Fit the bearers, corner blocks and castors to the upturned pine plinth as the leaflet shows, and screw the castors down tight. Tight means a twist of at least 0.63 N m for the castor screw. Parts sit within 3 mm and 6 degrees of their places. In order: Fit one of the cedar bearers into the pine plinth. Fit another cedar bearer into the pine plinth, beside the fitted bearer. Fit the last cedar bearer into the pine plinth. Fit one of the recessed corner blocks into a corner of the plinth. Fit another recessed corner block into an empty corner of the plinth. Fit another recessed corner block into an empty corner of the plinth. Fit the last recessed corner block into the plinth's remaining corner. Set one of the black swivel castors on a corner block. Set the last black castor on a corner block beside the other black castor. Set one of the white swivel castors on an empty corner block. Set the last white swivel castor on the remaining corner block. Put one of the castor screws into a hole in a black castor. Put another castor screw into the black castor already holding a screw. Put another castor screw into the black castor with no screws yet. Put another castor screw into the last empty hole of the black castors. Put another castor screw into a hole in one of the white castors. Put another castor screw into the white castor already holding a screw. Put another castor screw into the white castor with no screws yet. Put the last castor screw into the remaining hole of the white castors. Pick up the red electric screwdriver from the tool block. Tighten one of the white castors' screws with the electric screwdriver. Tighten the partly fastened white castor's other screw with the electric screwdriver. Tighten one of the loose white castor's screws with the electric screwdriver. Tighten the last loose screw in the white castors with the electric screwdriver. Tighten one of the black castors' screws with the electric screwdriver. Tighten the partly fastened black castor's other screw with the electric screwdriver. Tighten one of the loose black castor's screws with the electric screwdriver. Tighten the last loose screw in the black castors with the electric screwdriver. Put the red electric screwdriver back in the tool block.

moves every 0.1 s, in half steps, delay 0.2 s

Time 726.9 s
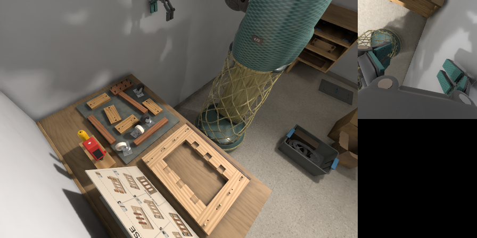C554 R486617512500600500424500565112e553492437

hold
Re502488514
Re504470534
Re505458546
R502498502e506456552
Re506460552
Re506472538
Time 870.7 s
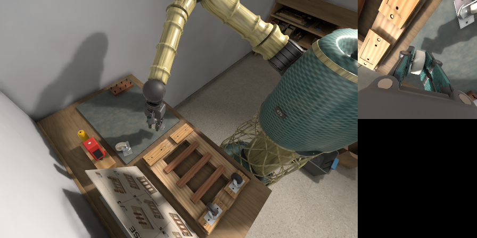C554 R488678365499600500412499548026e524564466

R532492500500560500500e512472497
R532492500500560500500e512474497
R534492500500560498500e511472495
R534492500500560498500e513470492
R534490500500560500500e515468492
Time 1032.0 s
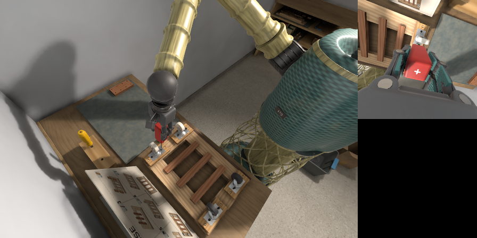C554 R496645338499600500428500570043e529546446

hold
hold
R500518500
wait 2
R500508500
R500500500500506498500
R500498500500498500500
R500496500500490500500
R500494500500490500500
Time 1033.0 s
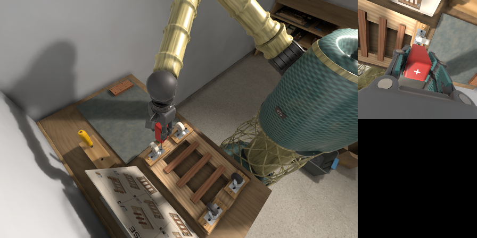C554 R495645338500600500428500569043e529546446

R500490500
R502492500
hold
hold
hold
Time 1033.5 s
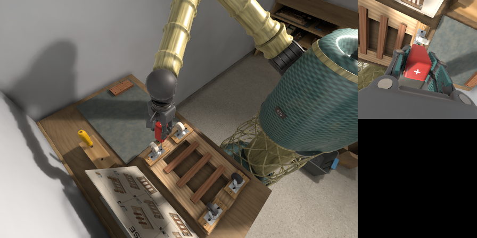C554 R496644338500600500425500566043e529546446

R500488500
R504476502e505496509
R514462513500502500500e510490521
R527458525500504500500
R549468545500506500500
R565486561500508500500e532480567
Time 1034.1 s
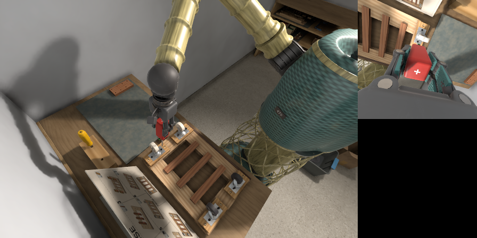C554 R498638341500600500426500567043e532543451

R568494565500508500500e530488571
R561498557500506498500e527492561
R545504541500504498500e519496544
R531508527
R516510512502502500500
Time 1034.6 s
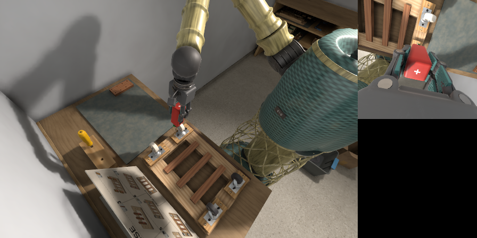C554 R514637356499600499430500571042e539539467

R504512504
R500512500
R500508498
R502504498
hold
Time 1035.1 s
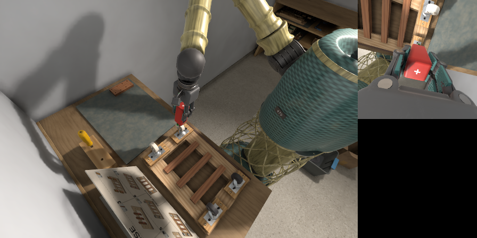C554 R516640357499600500431500572042e539540468

hold
R500498500
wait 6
R502500500
R502506500
R500510500
